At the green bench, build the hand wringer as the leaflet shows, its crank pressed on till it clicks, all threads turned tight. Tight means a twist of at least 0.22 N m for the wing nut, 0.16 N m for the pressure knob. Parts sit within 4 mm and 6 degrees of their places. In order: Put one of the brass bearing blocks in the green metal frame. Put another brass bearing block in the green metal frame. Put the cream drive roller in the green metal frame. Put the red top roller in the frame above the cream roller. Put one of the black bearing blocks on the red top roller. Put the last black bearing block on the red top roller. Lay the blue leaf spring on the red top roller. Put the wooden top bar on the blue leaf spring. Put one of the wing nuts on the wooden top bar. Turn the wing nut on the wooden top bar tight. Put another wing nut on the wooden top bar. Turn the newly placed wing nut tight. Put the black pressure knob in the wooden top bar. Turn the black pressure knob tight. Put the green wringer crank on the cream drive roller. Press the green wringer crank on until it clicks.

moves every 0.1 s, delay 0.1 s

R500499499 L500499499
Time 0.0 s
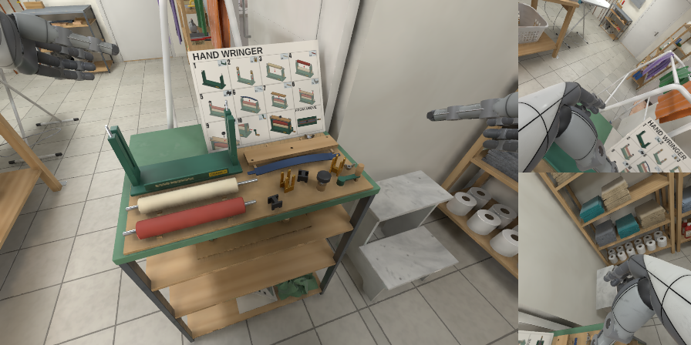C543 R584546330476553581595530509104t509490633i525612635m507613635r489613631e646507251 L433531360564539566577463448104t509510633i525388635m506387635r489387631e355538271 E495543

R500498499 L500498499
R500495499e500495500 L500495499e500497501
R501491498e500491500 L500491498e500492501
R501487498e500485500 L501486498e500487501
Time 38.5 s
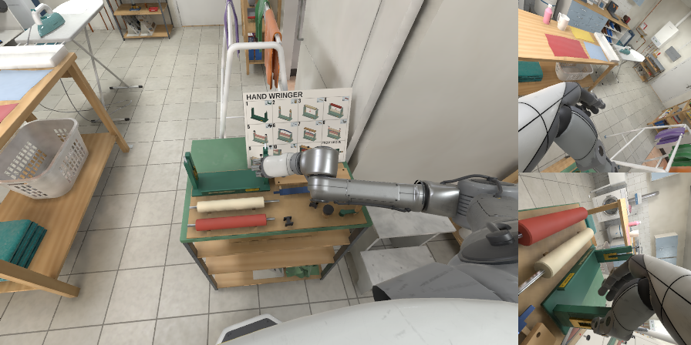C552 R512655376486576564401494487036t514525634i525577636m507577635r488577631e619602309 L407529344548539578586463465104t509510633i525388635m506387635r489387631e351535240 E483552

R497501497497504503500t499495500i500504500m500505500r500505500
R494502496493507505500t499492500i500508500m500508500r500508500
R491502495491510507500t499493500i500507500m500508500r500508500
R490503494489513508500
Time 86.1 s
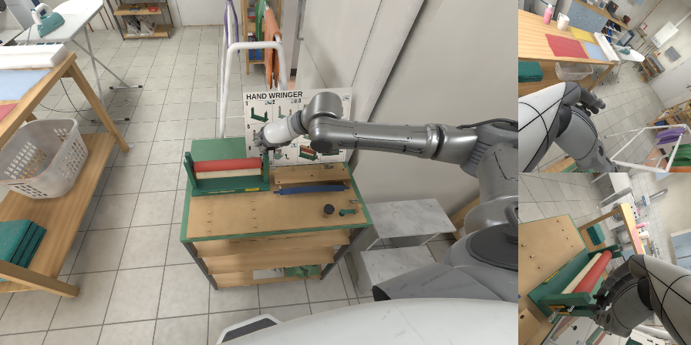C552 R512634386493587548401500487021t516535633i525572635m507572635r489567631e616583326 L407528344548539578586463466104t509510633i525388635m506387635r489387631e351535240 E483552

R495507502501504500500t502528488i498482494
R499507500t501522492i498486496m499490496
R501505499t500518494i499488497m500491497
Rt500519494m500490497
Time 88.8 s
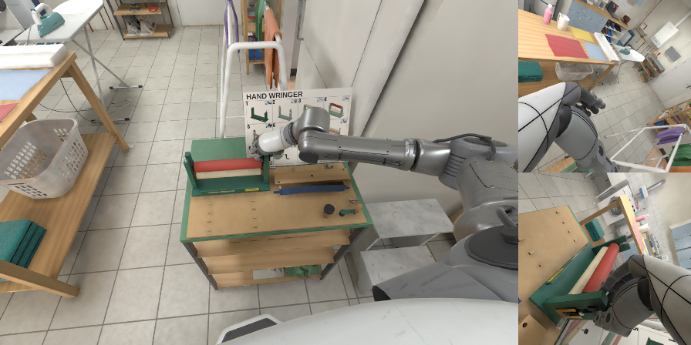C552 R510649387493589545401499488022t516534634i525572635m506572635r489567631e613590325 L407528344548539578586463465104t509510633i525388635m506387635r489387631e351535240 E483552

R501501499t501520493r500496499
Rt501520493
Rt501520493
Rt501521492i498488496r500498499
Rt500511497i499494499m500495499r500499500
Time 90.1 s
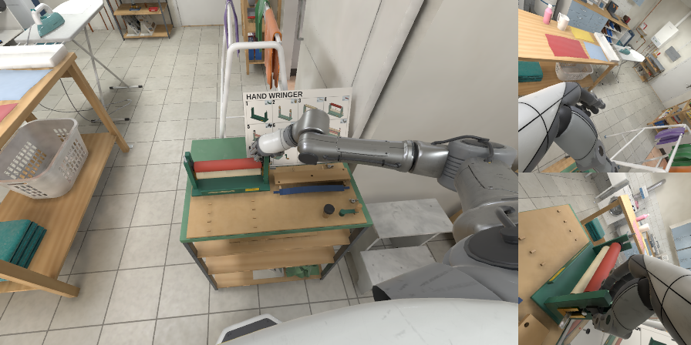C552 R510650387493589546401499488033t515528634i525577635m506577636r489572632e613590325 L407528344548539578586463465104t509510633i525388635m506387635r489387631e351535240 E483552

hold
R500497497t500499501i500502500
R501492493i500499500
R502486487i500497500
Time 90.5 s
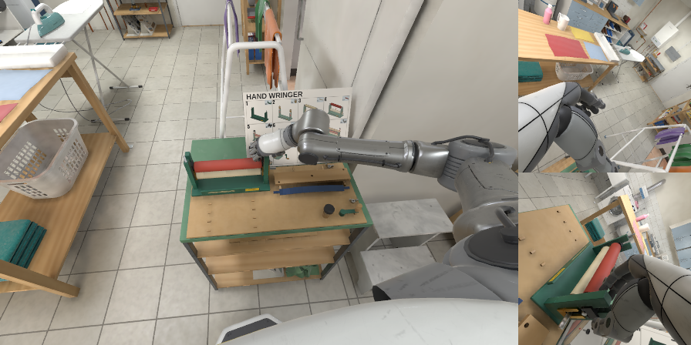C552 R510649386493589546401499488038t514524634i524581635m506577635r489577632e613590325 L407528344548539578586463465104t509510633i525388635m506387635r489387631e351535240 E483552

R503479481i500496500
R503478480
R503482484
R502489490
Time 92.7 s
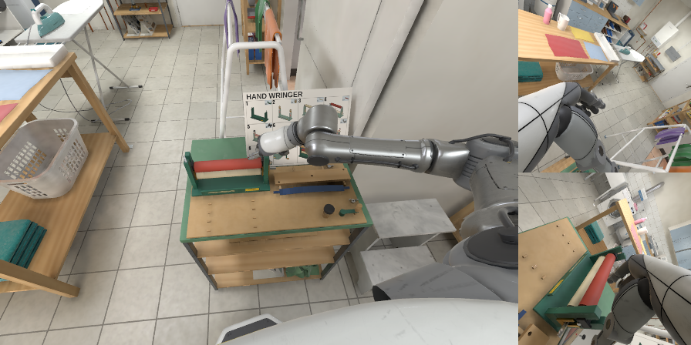C552 R511640378493589546401499488074t509490633i516612634m507547580r489543572e618587323 L407528344548539578586463465104t509510633i525388635m506387635r489387631e351535240 E483552

R513506488496508506500t501510501i500486501
R517508485495511508500t502510500i500489500
R520510482493513510500t502509499i500491499
R521511482493514510500t502509500i500491500
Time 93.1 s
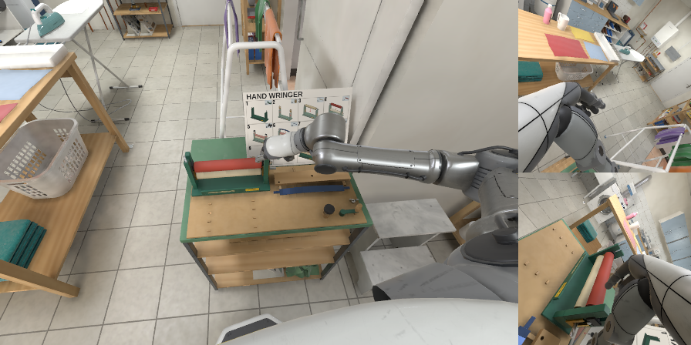C552 R515642374491590542400491498056t510500634i516597636m507547580r489543572e623590315 L407528343548539578586463465104t509510633i525388635m506387635r489387631e351535240 E483552

R521512481493514511500t502509500i500490500
R521513481493515511500t502510500i500490500
R521512484492515511500t502511500i500489500
R520512488492515510500t502510500i500495500
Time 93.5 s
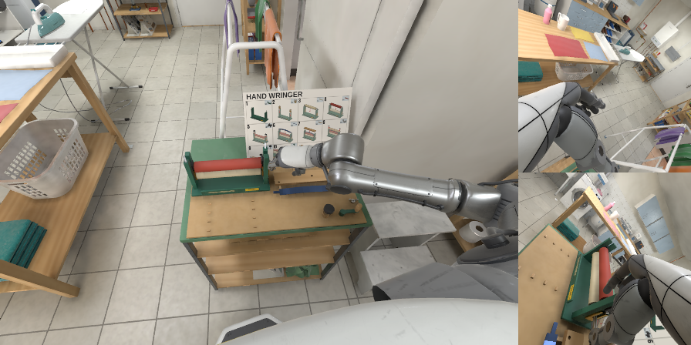C552 R523647367484593534405477520038t512511634i516585636m507547580r489543572e630598300 L407528344548539578586463465104t509510633i525388635m506387635r489387631e350535240 E483552

R520512492493514510500t501508500i500495500
R520513494493514510500t501507500i500497500
R520512496493515510500t500507499i501486498m500500499r500500499
R520512497493515510500t500498500i500498500m500500501
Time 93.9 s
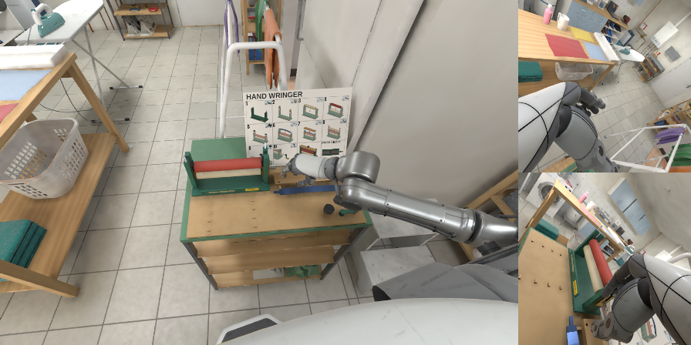C552 R531652363477593528415467541024t514522634i516578636m507547580r489543572e633605285 L407528344548539578586463465104t509510633i525388635m506387635r489387631e350535240 E483552

R520512497493515511500t500499500m500500501
R520512496493514511500t500500501m500500501
R520512496492514510500r500500501
R519512497492515510500
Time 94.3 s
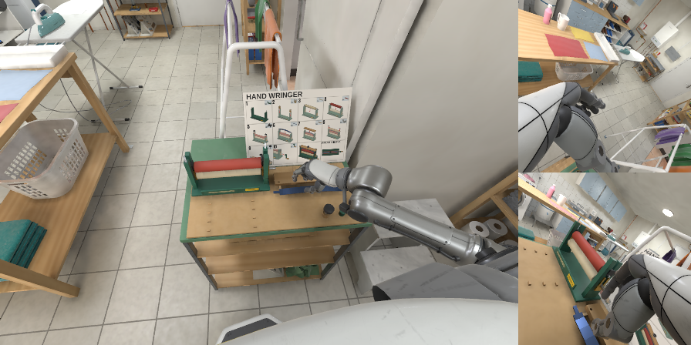C552 R539657362468592523432460561021t514523634i517575636m507547581r489543571e632611271 L407528344548539578586463465104t509510633i525388635m506387635r489387631e350535240 E483552

R520512501493515510500
R520512503493515510500
R519512507493514510500
R518512510493514510500
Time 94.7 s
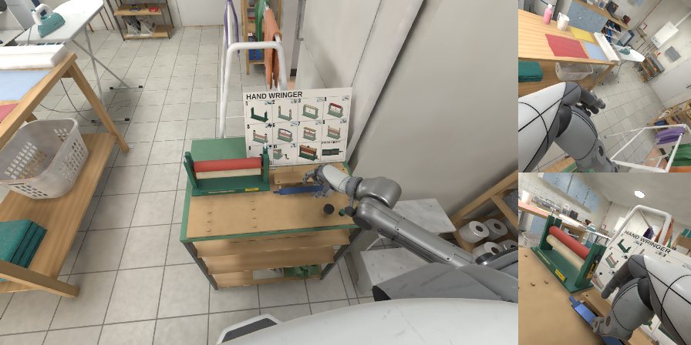C551 R547662362459589521452460578020t514525634i517575636m507547581r489543572e629617261 L407528344548539578586463465104t509510633i525388635m506387635r489387631e350535241 E483552

R518512512493515510500
R518512512493515510500
R517512512493514510500
R516510511493513509500
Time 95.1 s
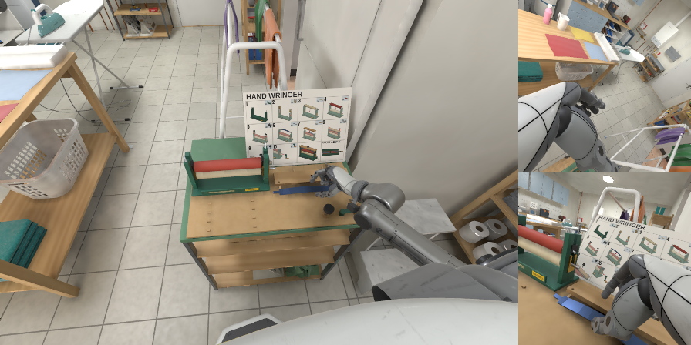C552 R554667367450584521475463590020t514525634i517575636m507547581r489543572e623623256 L407528344548539578586463465104t509510633i525388635m506387635r489387631e350535240 E483552

R512507508495510506500
R508505505497507504500
R504502502
hold
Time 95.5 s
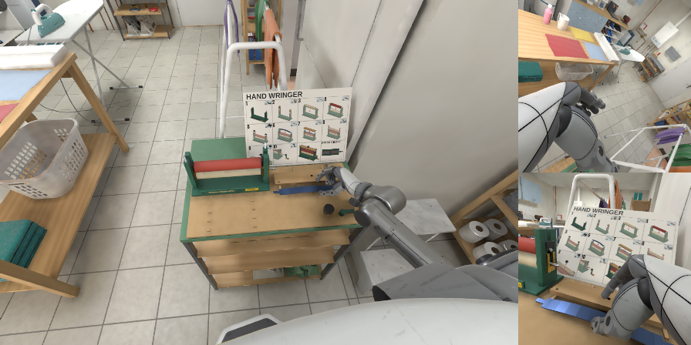C552 R559670371444580522492469595020t514525634i517575636m507547581r489543572e619627254 L407528344548539578586463465104t509510633i525388635m506387635r489387631e350535240 E483552

hold
hold
R499503500500500500500
R498507502
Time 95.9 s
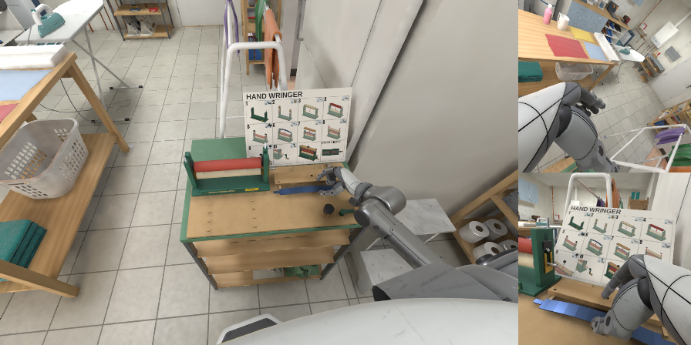C551 R559671371444580522493469595020t514525634i517575636m507547581r489543572e618627254 L407528344548539578586463465104t509510633i525388635m506387635r489387631e350535241 E483552

R496512504499500500500
R495515505
R494516504
R495514503
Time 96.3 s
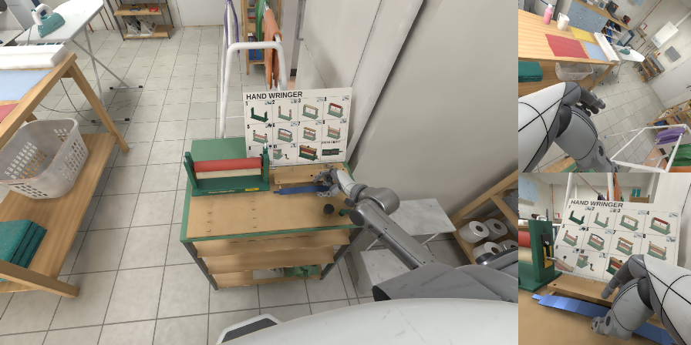C552 R557676373444580521493470595020t514525634i517575636m507547581r489543572e616629256 L407528344548539578586463466104t509510633i525388635m506387635r489387631e350535240 E483552

R497511502
R498507501
hold
R500500500
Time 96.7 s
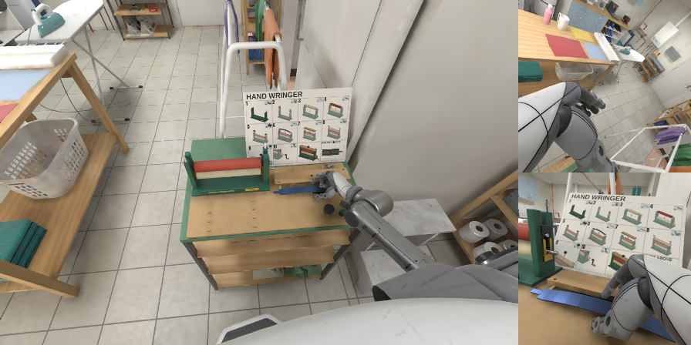C552 R556681374444580521493470595020t514525634i517575636m507547581r489543572e614630258 L407528344548539578586463465104t509510633i525388635m506387635r489387631e350535240 E483552

hold
Rt501505500i500496500
Rt501506500i500495500
Rt501506500i500494500
Rt501505500i500494500
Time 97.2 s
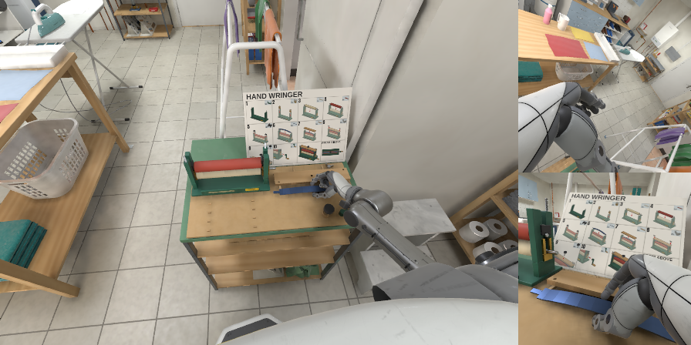C552 R556681374444580521493470595013t515530634i517572636m507547581r489543572e614630258 L407528344548539578586463465104t509510633i525388635m506387635r489387631e350535240 E483552

Rt501504500i500494500
Rt501502500i500499500
Rt502518494i503481493m500500498r500500498
Rt504535485i507465483m500500496r500500497
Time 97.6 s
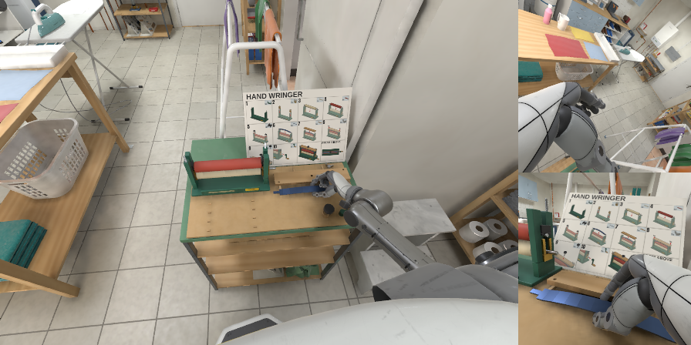C551 R556681374444580521493470595010t515532635i516569636m507547581r489543572e614630258 L407528344548539578586463465104t509510633i525388635m506387635r489387631e350535240 E483552

Rt507547474i510454472r500500497
Rt506546474i510456473m500500497r500500497
Rt506546475i510455473m500500497r500500497
Rt505544476i510453472m500500497r500500497
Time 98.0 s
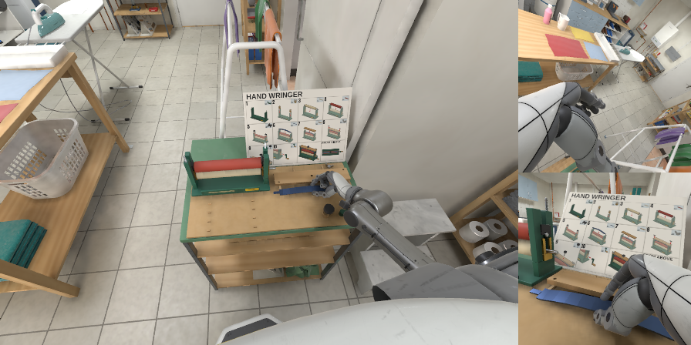C552 R556681374444580521493470595005t516537633i516570635m507547576r489543567e614630258 L407528344548539578586463465104t509510633i525388635m506387635r489387631e350535240 E483552

Rt505541477i511451471m500500497r500500497
Rt505541477m500500497r500501497
Rt505541477m500500497r500501497
R500496499t505541477m500500497r500501497
R500492499t505541478m500500497
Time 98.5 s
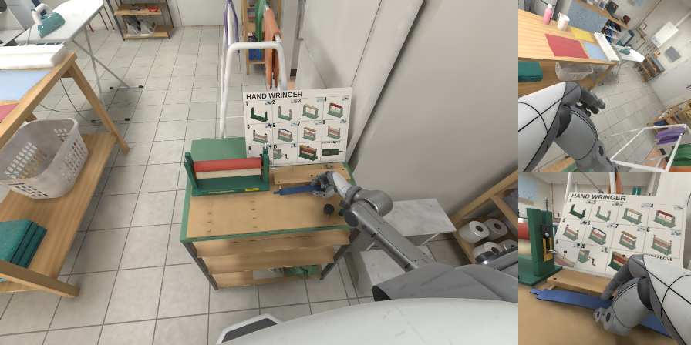C552 R556681374444580521493470595005t516537633i516570635m507547572r489544563e614630258 L407528344548539578586463465104t509510633i525388635m506387635r489387631e350535240 E483552

R500483499t505541478m500501497r500501498
R499473499500500500500t505541478
R495463500t505541478r500502499
R489455501499500500500t505541478
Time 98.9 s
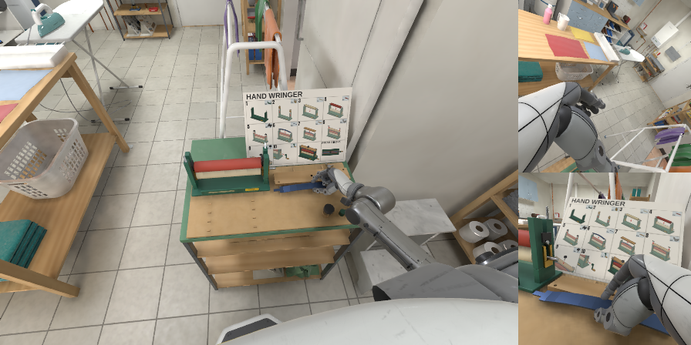C552 R555675374444580521493470595006t517537633i516570635m507548568r489545561e614630257 L407528344548539578586463465104t509510633i525388635m506387635r489387631e350535240 E483552

R482449502498500500500t504541478
R477448502497500500500t504541478i511450471
R473448503497499500500t504541478
R472449504497499500500t504541478
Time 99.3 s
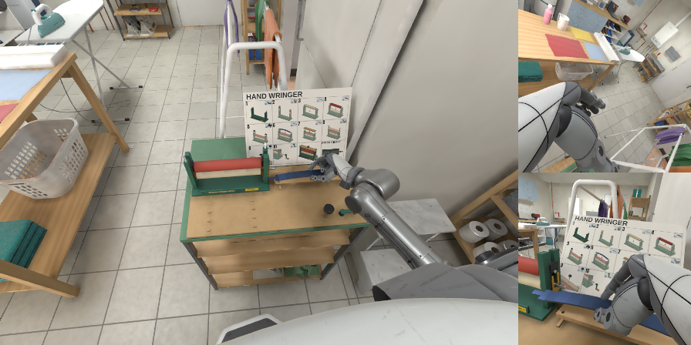C551 R549656375445581519493473596006t517537633i516570635m507548568r489547560e613631260 L407528344548539578586463465104t509510633i525388635m506387635r489387631e350535240 E483552

R472449504497500500500t504540478
R471450504497500500500t504540478
R467456504497499500500t504540478
R462466504496499500500t504540478
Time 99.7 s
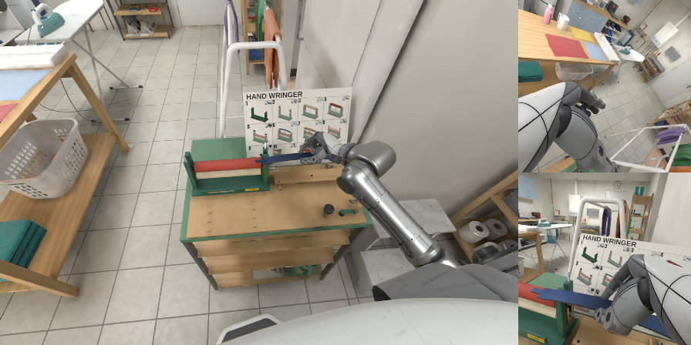C552 R537635377445582515493477597006t517537633i516570635m507548568r489547560e609631272 L407528344548539578586463466104t509510633i525388635m506387635r489387631e350535240 E483552

R456478506495499500500t504540478
R449489507495500500500t504540478
R445496508494500500500t503540478
R443499507494499499500t503540478
